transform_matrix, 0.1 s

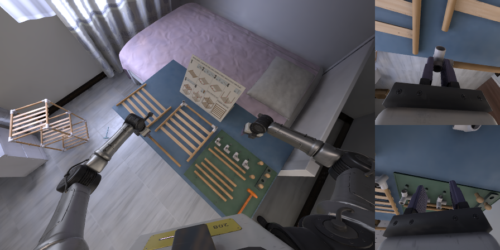R 381 -427 111, 0 1 -100, -49 -87 -1, 50. L 514 219 88, -2 -1 -100, -78 -62 2, 20. Base. Camera 215 -10 876, 36 -6 -93, -17 -98 0
right matrix: 0.873 -0.487 0.004 0.381 -0.487 -0.873 0.007 -0.427 0.000 -0.008 -1.000 0.111; gripper: 0.050
left matrix: 0.621 -0.784 -0.020 0.514 -0.784 -0.621 -0.009 0.219 -0.005 0.021 -1.000 0.088; gripper: 0.020
base: 0.000 0.000 0.000

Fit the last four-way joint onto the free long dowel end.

right matrix: 0.786 -0.618 0.003 0.397 -0.618 -0.786 -0.003 -0.486 0.004 0.000 -1.000 0.108
left matrix: 0.621 -0.784 -0.020 0.513 -0.784 -0.621 -0.008 0.219 -0.006 0.021 -1.000 0.088; gripper: 0.000
